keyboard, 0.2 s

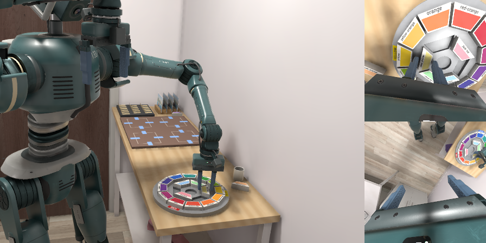R -167 180 847, 0 100 0, 55 0 84, 110. L 130 640 1187, 0 100 -1, -100 0 -3, 35. Base. Camera 683, 2 32 95, 100 -7 0

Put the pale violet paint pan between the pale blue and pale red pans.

L> r15 w7 e1 z8
